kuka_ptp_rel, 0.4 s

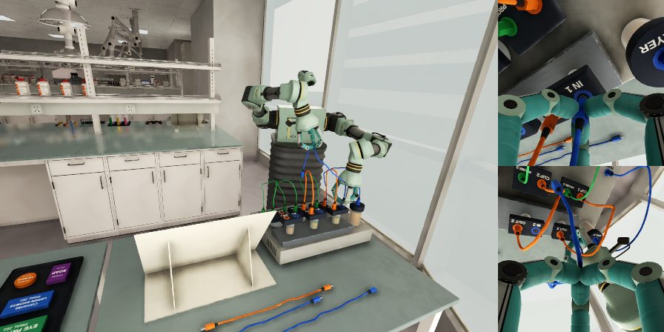R joints 116 16 -106 60 -74 101 87, 575 -31 412, -10 41 -91, -21 88 42, 0, tips 0 -9 133, 6 4 133, -6 3 133. L joints 80 22 -74 71 -136 110 120, 611 110 183, 4 -13 -99, -32 94 -14, 8, tips 0 12 132, 9 -6 132, -11 -7 132. Torso joints 417. Base. Camera 1542 -283 658, -94 -1 -33, -2 100 4

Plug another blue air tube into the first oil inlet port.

R: PTP_REL {A1 -0.09, A2 -0.15, A3 -0.07, A4 -0.40, A5 -0.01, A6 0.17, A7 -0.29}
R: GRIP(12.9)
L: PTP_REL {A1 -1.16, A2 -0.26, A3 -0.01, A4 -0.72, A5 -0.26, A6 -1.22, A7 0.01}
L: GRIP(0.0)
L: SET_thumb({thumb_x 0.0, thumb_y 0.5, thumb_z 1.0})
L: SET_index({index_x 1.0, index_y -1.2, index_z 0.9})
L: SET_middle({middle_x -1.0, middle_y -0.2, middle_z 1.4})
